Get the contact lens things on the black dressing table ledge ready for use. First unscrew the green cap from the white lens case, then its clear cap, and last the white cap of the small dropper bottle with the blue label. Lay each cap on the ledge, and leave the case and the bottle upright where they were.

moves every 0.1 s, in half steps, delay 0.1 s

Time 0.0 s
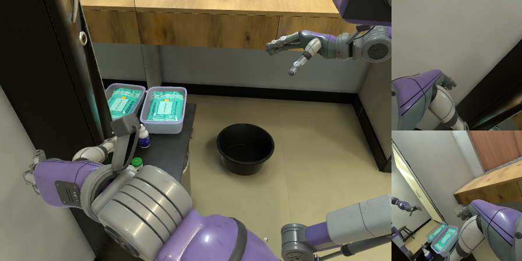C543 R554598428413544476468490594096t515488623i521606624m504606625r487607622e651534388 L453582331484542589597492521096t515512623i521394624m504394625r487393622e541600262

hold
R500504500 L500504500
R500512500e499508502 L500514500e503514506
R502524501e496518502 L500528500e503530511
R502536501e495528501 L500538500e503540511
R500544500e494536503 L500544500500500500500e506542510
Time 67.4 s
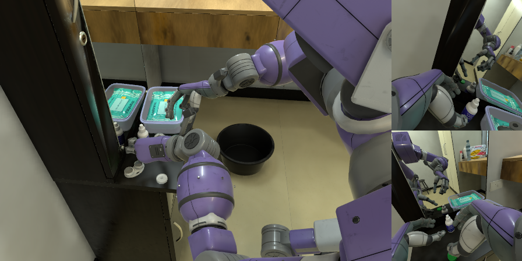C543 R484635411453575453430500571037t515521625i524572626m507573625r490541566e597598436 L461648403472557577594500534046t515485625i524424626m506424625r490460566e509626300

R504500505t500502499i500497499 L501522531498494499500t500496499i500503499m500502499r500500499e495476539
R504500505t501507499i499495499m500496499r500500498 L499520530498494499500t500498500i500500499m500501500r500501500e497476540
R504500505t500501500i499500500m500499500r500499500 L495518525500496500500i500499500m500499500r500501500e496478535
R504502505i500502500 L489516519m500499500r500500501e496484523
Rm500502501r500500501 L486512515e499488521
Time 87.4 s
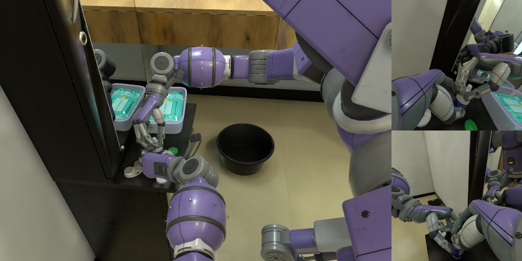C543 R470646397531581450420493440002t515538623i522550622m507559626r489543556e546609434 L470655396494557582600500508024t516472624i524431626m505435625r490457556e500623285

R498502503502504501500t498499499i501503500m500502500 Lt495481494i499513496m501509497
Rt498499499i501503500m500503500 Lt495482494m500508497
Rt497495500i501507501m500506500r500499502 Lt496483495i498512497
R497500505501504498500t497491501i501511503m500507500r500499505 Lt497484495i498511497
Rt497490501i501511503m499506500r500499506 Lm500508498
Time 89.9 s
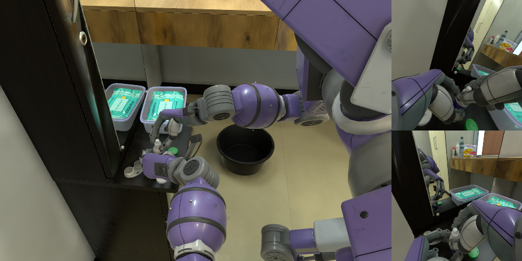C543 R471646398453583469443498582020t515530624i524563625m506567625r490540566e577631416 L470656396494557582600500507024t514473624i524433626m506434626r490457556e500623284

Rt500503500i499500500
R500500500500498500500i500501500
R500502500500482500500t500503501
R497502501500462500500t500503500 Lt503484496m499507497
R497500505500452500500t500504500
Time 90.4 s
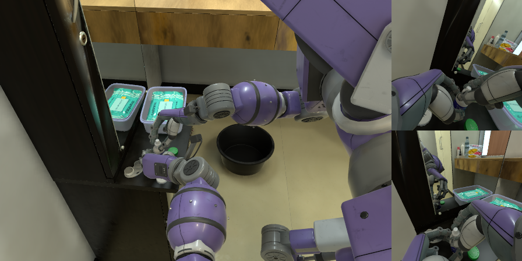C543 R471647398458583463432498573017t515533625i524563626m506567625r490540566e578627421 L470656396494557582600500507024t514473624i524433626m506434626r490457556e500623284

R497500505500446500500t500505500
R495498504500444500500t500504499i499497499m500498499
R495498504498444499500t500509497i499494498m500495498r500500497
R497498505498462499500t501513495i499492498m500493498e480428549
Ri499494498r500500497
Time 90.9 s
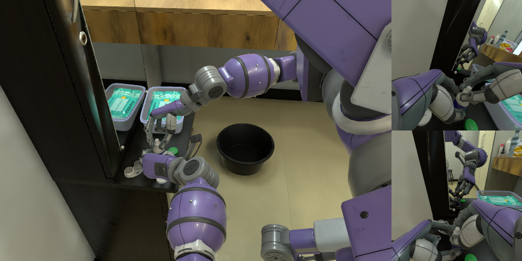C543 R471647398480583448406499535011t516537624i523560625m507566624r490540564e575606439 L470656396494557582600500507025t516474624i524433626m506435625r490457556e500623284

Rr500500497
Rt499508497i499496499 Li499509497m500505499
Rt499507498i500497500m499495499r500500497
Rr500500497
R501500498500502500500t499507498m500496499
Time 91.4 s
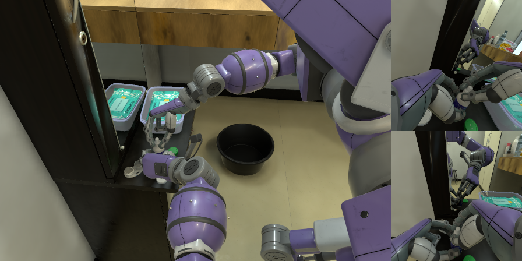C543 R471646398480583448406499534010t516537624i524559625m506565625r490540560e575605439 L470656396494557582600500507025t516474624i525433625m506435625r490457556e500623284

R500500496500512500500i499498499r500501497
R501500494500520500500t499505498i500499499m500498499r500500499
R502500497500516500500t500501500i500499500m500499500r500500501
Rt501499500i500501500m499500500
Rt501498500i500502500m500501500
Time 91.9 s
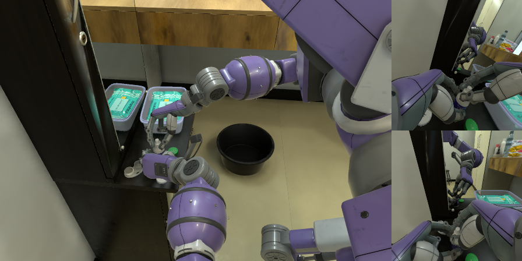C543 R471646398474583450410498544012t515536624i524560625m506566625r490541559e577611436 L470656396494557582600500507025t515474624i525433625m506435625r490457556e500623284

R501500498500500500500t501498500m500502500
R501500498500502500500t500498500i500503500m500503500
R502500501499508502500t500492500i500507500m500506500r500500502
R503500502498524508500t499492500i500506500m500504500r500499504
R506500501497540512500m500501500r500499505
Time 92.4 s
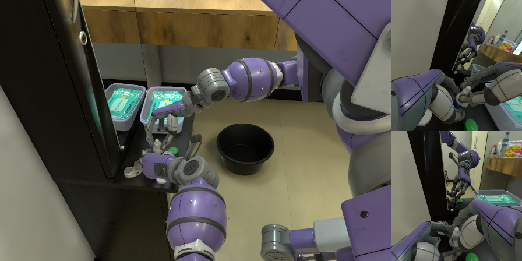C543 R471646398468582452414497551026t516529624i524567625m506572625r490540561e579615432 L470656396494557582600500507025t515474624i525433625m506435625r490457556e500623284

R508502502496546514500m500497500r500500504
R505500503496538511500m500496500r500500503
R502500501497522505500
hold
hold
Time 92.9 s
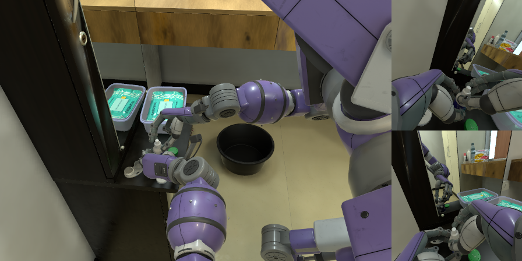C543 R471646399450577461431492572027t515526624i524568625m506568625r490540566e584628418 L470656396494557582600500507025t515474624i525433625m506435625r490457556e500623284

L500500500500502500500t501485496i498508498
Lt501493499i499504499m500502499
Lt500501500i501500500m500499500
L500500500500502500500i501499500
L500500504t500501500i500498500m500498500
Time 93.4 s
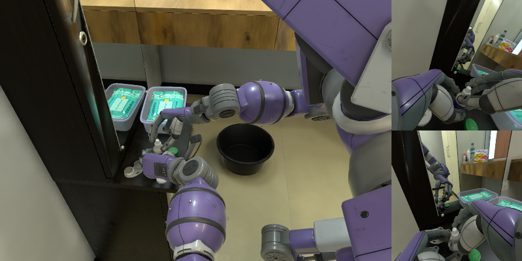C543 R471646399450577461431492572027t515526624i524568625m506568625r490540566e584628418 L470656396495557582600500506028t515476625i525432625m506434626r490457556e500623284

L500500507500504500500t501491499i498503500m500503499r500503510
L500500507500502500500t502477493i497511497m500511496r500502507
Lt504464486i497519495m500518493r500501503
Lt504461483i497521493m499519492r500500497
L500498500500498500500m499519491r500500497
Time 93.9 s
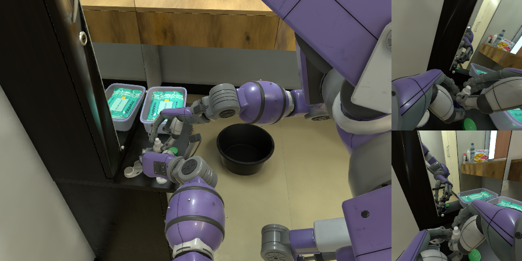C543 R471646399450577461431492572027t515526624i524568625m506568625r490540566e584628418 L470656397496557582600500505023t515472624i524433626m506434625r490459561e500623285

Lr500500497
Lr500499497
hold
L500500500500498500500
Lm500520491r500499498
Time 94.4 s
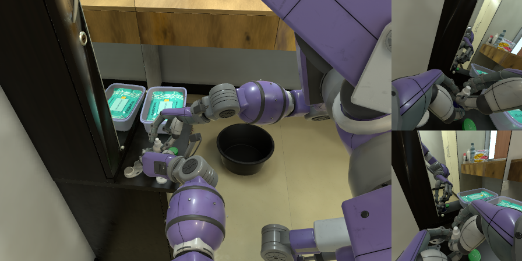C543 R471646399450578461431492572027t515526624i524568625m506568625r490540566e584628418 L470656397495557582600500506023t514472624i523433626m506434625r490459558e500623285

hold
hold
R500500504505502499500t500502500i500499500m500499500
R498502508510504499500t500507499i499497500m500496499r500501499
Rt500504500i500496500m500495500r500500501
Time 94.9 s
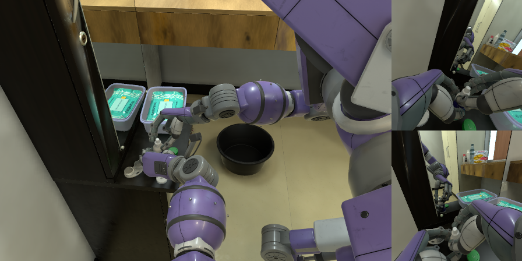C543 R471646400450579465432490573024t515528624i524567625m506567625r490540565e584628417 L470656397495557582600500506023t514472624i524433626m508434626r490458556e500623285

Rt500504500i500496500m500495500
R500500500500498500500i500496500m500496500
Rt500503500i500495500m500495500
Rt500498500i500495500m500495500
R500500500500498500500i500495500m501500500
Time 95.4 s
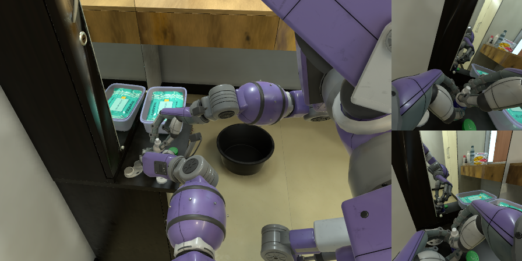C543 R471646400450579465432489573015t515531625i524561626m506561626r490540566e584628417 L470656397495557582600500506023t514472624i523433626m508434626r490458556e500623285

Rt500509498i499497499m500497498r500501499
Rt501519495i499495498m500494497r500500497
Rt502522493i499494497m499492496 Lt507462483m497521490r500499500
Rt501516495m500494497r500500497
R500500500t501516495i499492497m500492497r500500497
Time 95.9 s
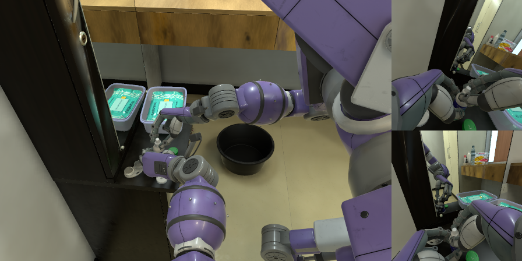C543 R471646400451579465431490572012t516534624i524561625m506561625r490540563e584628418 L470656397495557582600500506023t515472624i523433626m506435625r490457556e500623285

Ri498491497m500491497r500500497
Rt502519493i498489496m499489496r500500497 Li498520493m500519491
R500500500500498500500t503527489i497485495m499486494r500500497
R500500500500496500500t503529488i497484494m499485493
R499500502500486500500t503529487r500501497
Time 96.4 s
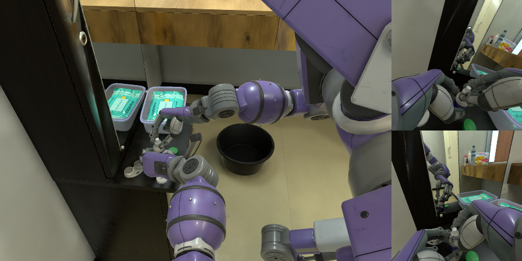C543 R471646400451579464430489571011t516534624i524560625m506560625r491540559e584627419 L470656397495557582600500507023t515472624i524433626m506435625r490457556e500623285

R499500502500476500500t503530486m499484492e502456548
R498500503500470500500 L502500501
R498500503499470502500i497484493m499485493r499501499
R499500502499470502500
R497500501499470502500
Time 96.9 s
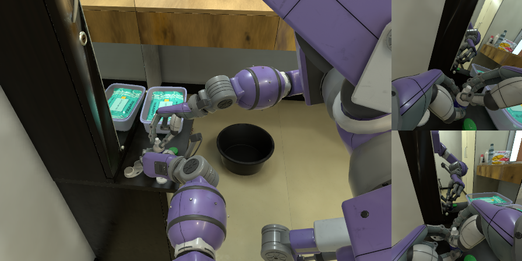C543 R471646400461579453415489551011t518534624i524560625m505559624r490542556e583614432 L470656397494557582600500507023t516473625i524433625m506435625r490457556e501623285

R497500501499468502500t500530486m501487494r500501499 Lt503462482i498519493
R497500501500472500500t498529487i497484494m501489495
R499500502498482499500t498530486
Rt497534483i497482492m500488495
Rt497536482i497481492m500487495
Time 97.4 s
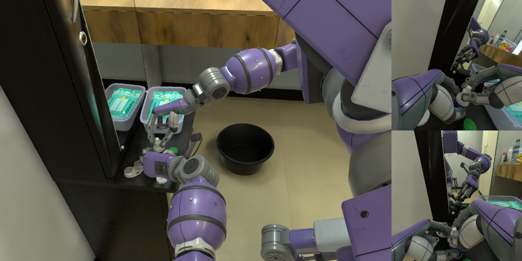C543 R471647401471579446406488533011t520533624i523560625m506558623r490543555e578600441 L470656397494557582600500507023t516473624i525434625m506435625r490457556e501623285

hold
R499500497500496500500
R499500495500484500500
R498500496498472499500t496536482
R496500502498470499500
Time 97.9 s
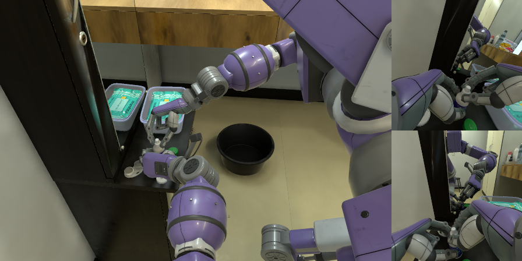C543 R470647400477579444403489523011t519533624i522560625m507557624r490543555e573592445 L470656397494558582600500507023t516473624i525434625m506435625r490457556e501623285

R497500505498474499500e474478508
R499498502497480501500
Rt495536481m499489495 Lt502461483i497518494
hold
Rt494536481m499490495
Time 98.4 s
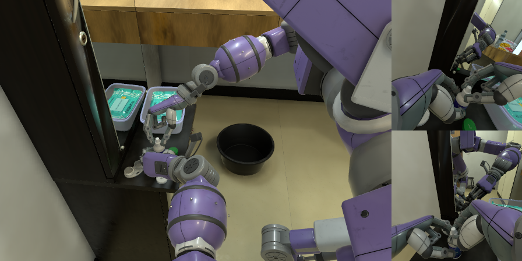C543 R470646401485579440401489510011t520533624i522561625m506556624r490543555e570589446 L470656397494557582600500507023t516473624i524434625m506436625r490457556e501623285

Rt494537481i499480492m499489495
R500500496500498500500t495542477i498477490m499487494
Rt496542476m499486493
R495502497499482497500t496542476i495480491e493536489
R492502498499458497500i493483492
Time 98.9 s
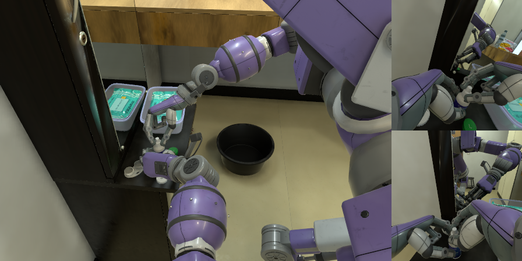C543 R470646401489579440401489505008t518534624i527558625m504556623r490543555e569592445 L470656397494558582600500507023t516473624i524433625m506435625r490457556e501623285

R494502499498442499500 Lt501462483
R493502496496436500500i496480491
R494500494496448500500t495541476i498477489
R499500495498474499500
Ri496479490m502487495
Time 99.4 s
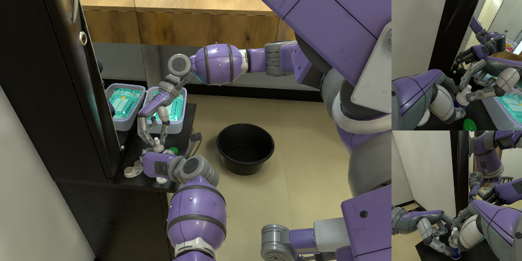C543 R470646400515578440408489463009t518534624i518560625m503556622r490543555e557605439 L470656397494557582600500507023t517473624i524433625m506436625r490457556e501623285

Rt495541476i501476489 Lt500462483m499518492
Rt494541476i502475488
R499502497498488499500i500476489m501487495
R495502497498470499500i495482491m499484492
R492504498498458499500t505538479i495484492m498478488
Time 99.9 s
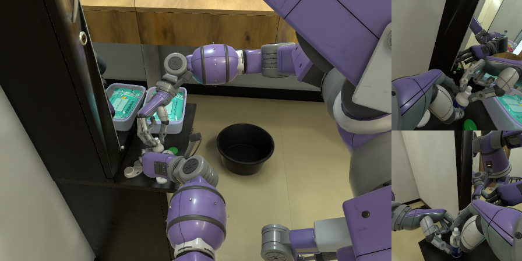C543 R470646400522578442413489453004t499540619i523555624m507563627r490543555e552607437 L470655397494557582600500507023t514471624i524432626m505434626r490457556e500623285

R493506496498452499500t516532485i497485493m497475486
R495504497500462500500t524525489i498487494m499476487 Lt501465484i497522492m500520490
R498502503501482498500t517512496i499493498
R500502504t515512495i498493497m497482491
Rt515513493m497480490
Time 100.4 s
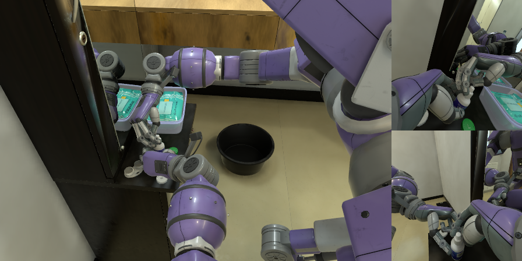C543 R470646399537577449428489431000t503562612i523542619m508555624r490543555e539608432 L471655398495557582600500506023t515471624i525432626m506434625r490457556e501623286

Rt516515492i497494498m497479489 Li497520493m499520491
R498498503503502499500t515510496i498497499m498481490 Lt500470488i498516495m499516493
R496490502504506500500t515504500i499499500m498485492 Lt500475491i498513496m499514495
R495484504505510499500t510502501i500501501m499487494r500500501 Lt499479493i498512497m500512496
R497478505504516498500t510489506i501510503m499498497r500499505 Lt499481494i498510497m500511496
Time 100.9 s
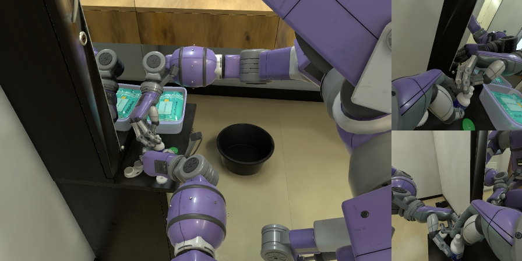C543 R469644399535579449426490434000t504560614i522543621m510554625r490543555e541607433 L470655398495557582600500506024t514472624i525432626m506434625r490457556e500623285

R500476504502522497500t507473509i502520504m497508499r500498508 Lt500483495e494494499
R502476504502526497500t507467510i502522504m498513500r500499507 Lt500484495m499510496
R503480502502536497500i501517502r500499506 Lt501484496i499508498
R505486503502548497500t507482505m499508501 L500500500500502500500m500509497
R509492505504562498500t506492502 Lt503484496i499506499m500508497
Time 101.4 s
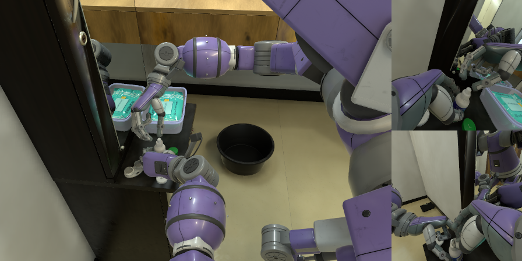C543 R469638400517579442406495465026t512527624i523568625m507568626r490541566e554603439 L470656397496557582600500506024t512473624i525434625m506435625r490457556e500622285

R511496504505574496500e588424543
R511498502502572497500t502499500
R507500500501558498500 Lt502485496
R506498497501548498500e523454512
R508498495500546496500e522492502
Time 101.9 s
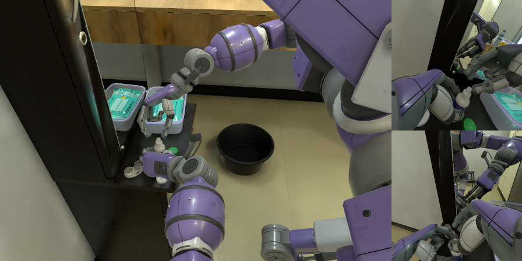C543 R470638400488581442402498517028t515525624i523569625m506569626r490540566e569584447 L470656397496557582600500506024t513473624i525433626m506435625r490457556e499622285

R508500495502552497500e531548486 L500500500t502485496
R505500499504560498500e535602465
R505498503505568496500
R505498503505576496500
R504498500505570496500
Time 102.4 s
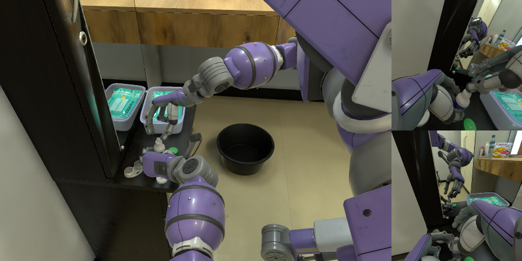C543 R471638400462583460427500569029t515525624i523569625m506569626r490540566e575608438 L470656397495557582600500506024t513473624i525433626m506435625r490457556e500622285

R501498498502540497500
R498502499501512498500 Lt503485497m500507498
R500502500
hold
R500506500t500501500m500499499
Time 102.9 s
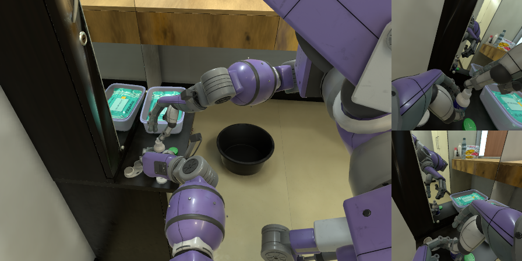C543 R471637400456584468441500581029t515525624i523569625m506569626r490540566e571615433 L470656397495557582600500506024t514473625i525433626m506435625r490457556e500622285

R501518498500504500500t500506499i500498500m500497499
R502528497500508500500t500501500i500501500m500499500
R502530497500508500500t500505499i500498500m500497500
R502528497500506500500t500498500i500499500m500500501
R501524498502504501500
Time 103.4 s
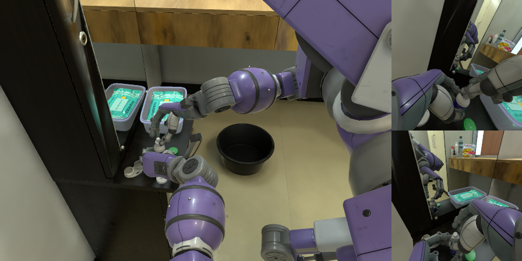C543 R472643400454584470445500584022t515529624i523567625m506566625r490540566e573620429 L470656397495557582600500506024t514473625i525433626m506435625r490457556e500622285

R503520499t500502501i500497500m500496500
R500510500502502501500i500496500m500494499
R500502500502500501500i500496500
R500500500t500505500i500496500m500500499
R500500500500498500500t500505500i500496500m500501500 Lt503485496
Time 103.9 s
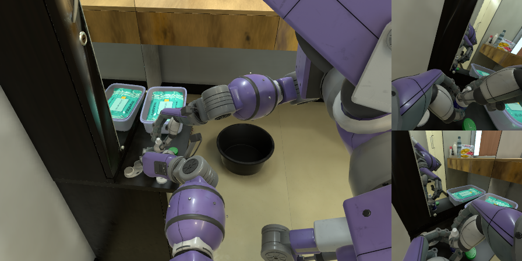C543 R472646400453584472446498584016t515531625i523563625m506562625r490540566e574621428 L470656397495557582600500505024t514473625i525433626m506435626r490457556e500622285

Rt500501499i500495500
R499500502500488500500t500504498i500498499m500498499e504478521
R498502503500460500500t501510496i499496498m500495498r500500498
R495502504500436500500t501516495i499494497m500493497r500500497
R496500502498428499500t501514496m500494498 L499500502
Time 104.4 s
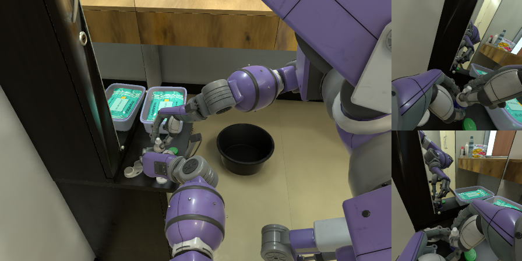C543 R471646400463584461425498566013t516534624i524562625m506562624r490541564e576609437 L470656397495557582600500506024t515473625i525433626m506435626r490457556e499622285

R496498502498430499500i499493498r500500497
R495498501498440499500r500500497
R496500502498448499500t500512496
R495500504497452501500r500501497
R494500503499454502500
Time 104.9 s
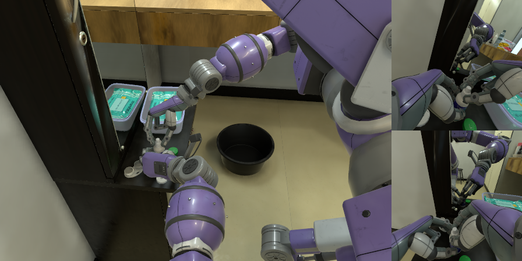C543 R471646400491584447401499516013t516534624i524562625m506561624r490541560e568588447 L470656397495557582600500506024t515473625i525433626m506435625r490457556e500622285

R495500501500454500500
R494498499500448500500r500501497
R493498496499438502500
R493500496497430501500
R493498496498424499500
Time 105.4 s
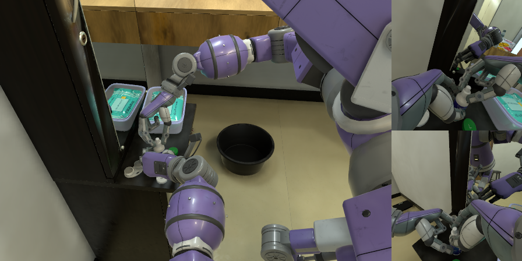C543 R471646400518584449407498464012t516534624i524562625m506561624r490542556e556600441 L470656397495557582600500506024t515473625i525433626m506435625r490457556e499622285

R494498494500430500500t499509497i499495498m500497499r500501500
R496498495502458501500t500503500i500498500m500499500r500501500
Rt500499500i500501500m500501500r500500501
R502500501t500499500i500502500m500502500r500499500
Rt500499500i500502500m500503500
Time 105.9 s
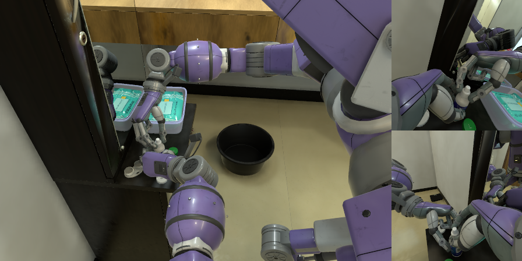C543 R470646400534584458424498435016t516532624i524563625m506562624r490543557e544604436 L470656397495557582600500506024t515473625i525433626m506435626r490457556e499622285

Rt500498500i500503500m500503500
R500500500t500497500m500503500 L500500500
hold
Rt500497500r500499503
R502502501500510500500t499498500m500500501r500499505
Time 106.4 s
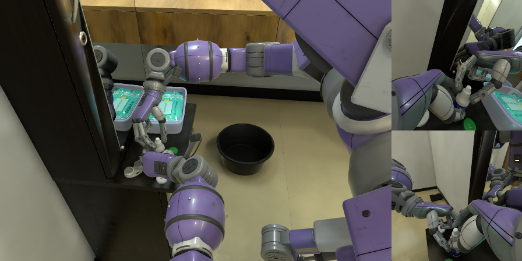C543 R470646400534584458423498436022t516529624i524566625m506566624r490542557e544604436 L470656397496557582600500506024t515473625i525433626m506435625r490457556e499622285

R503502502500542500500m500501501r500499505
R505502503499572497500t499499500i500501500r500499506e590464540
R507500504499582497500r500499505
R508500502500578500500
R507500500499570502500r500500502
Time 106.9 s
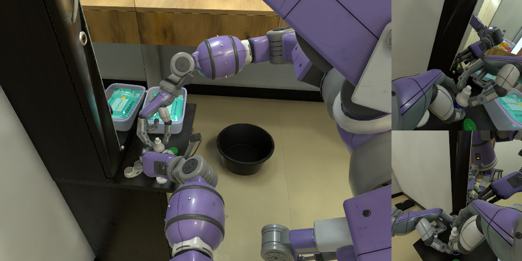C543 R470646400506584446401500489025t515527624i524567625m506567625r490540565e563593445 L470656397495557582600500506024t515473625i525433626m506435625r490457556e499622285

R508498495497556501500
R506498494498548499500e526488504
R506500494498550499500e532534489
R504502493500560500500e543588467
R504500498502572501500e539624442
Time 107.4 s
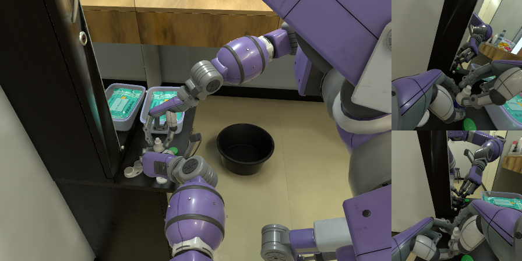C543 R471646399478584450408500540025t515527624i524567625m506567625r490540566e573596443 L470656397496557582600500505024t515473625i525433626m506435625r490457556e500622285

R505500503502582501500
R506500501503586502500t500502500i500498500
R504500498503560502500t500505500i500495500 Lt501485496i498508498
hold
Rt500505500i500495500
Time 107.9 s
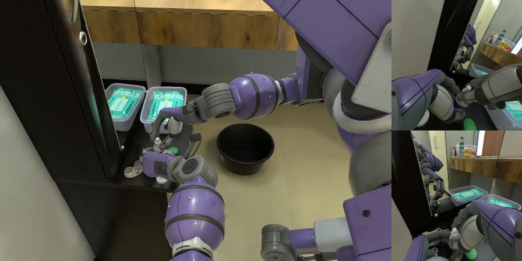C543 R471646399453584471444498583019t515531624i524563625m506567625r490540566e574622426 L470656397496557582600500506024t515473625i524433626m506435625r490457556e500622285

Rt500504500i500495500
Rt500504500i500499500
R500500500499496497500t500503499i499498499m500498500
R497502501501474498500t500507497i499496498m500496499r500500497
R495502504500448500500t500508497i499494498m500496499e515422565
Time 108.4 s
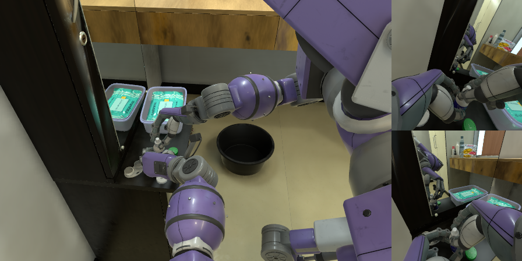C543 R471646399457584468438498578015t515534624i524562625m506565625r490540565e575619429 L470656397495557582600500506024t515473625i524433626m506435625r490457556e500622285

R497502505498432499500t501509497m500497498r500500497
R495500504498426499500t501510497i499494498m500497498r500500497
R494498503500432500500i498493498
R495498504499444502500r500500497e464410537
R494500506497450501500r500501497
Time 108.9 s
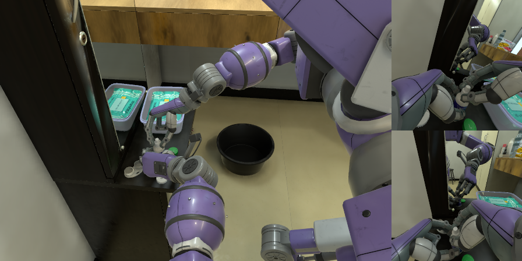C543 R471646399484584449404499528013t516535624i523561625m506564624r490540561e571592445 L470656397495557582600500506024t515473625i524433626m506435625r490457556e500622285

R493500508500452500500
R492498505500450500500t500510497m500497500r500501497
R493500500500448500500 Lt500485496
R493500500499440502500
R492500498499430502500r500501499
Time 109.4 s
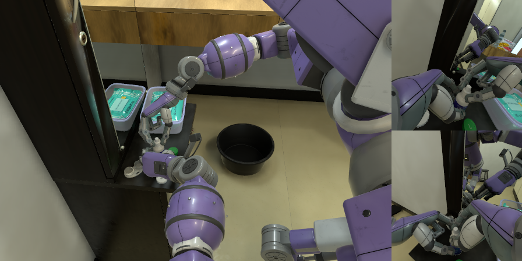C543 R470646400510584447402499479013t516534624i523561625m507563624r490541557e561596443 L470656397495557582600500506024t515473625i524432626m506435626r490457556e500622285

R491500495500426500500
R492498493500430500500t499508498i500495499m500499500
R496498495500456500500t500503500i500498500
Rt500499500i500501500m500501500r500499500
Rm500502500
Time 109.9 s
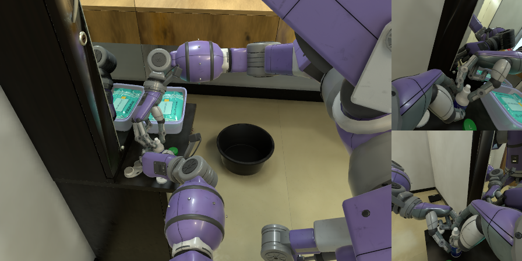C543 R470646399533584457423498437015t516533625i524562626m507563625r490542556e544604436 L470656397495557582600500506024t515473625i524432626m506435626r490457556e500622285

R500502500501502498500t500499500i500502500m500503500
Rt500499500i500503500m500503500
Rt500498500i500503500
Rt500499499m500499500
Rt500499499m500499500
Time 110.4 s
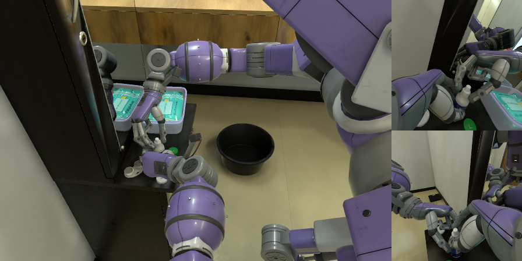C543 R470646399533584457422498437021t516530624i523565625m507566624r490541556e544604436 L470656397496557582600500505024t515473625i524432626m506435626r490457556e500622285

R502500501502506501500
R503500502507534504500
R505500503513562505500i500501500r500500501
R506498501513570505500t500499500r500499503e582444542
R506498497514568504500t499499501m500501501r500499505
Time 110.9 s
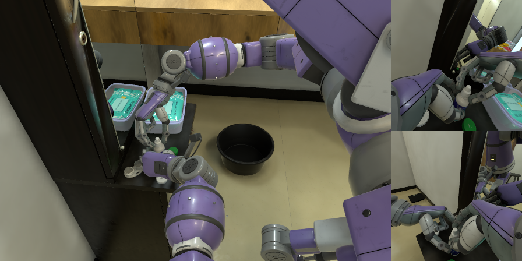C543 R470646400514588455404500471022t516529624i523566625m507565624r490541557e558597443 L470656397496557582600500505024t515473625i524432626m506435626r490457556e500622285

R508498495513562501500t499498501r500499506e544458519
R507496492513562501500r500499506e536498503 Lt500486496
R504498493513564501500r500500505e525532489
R502500497515570498500e507558476
R501498498517576494500
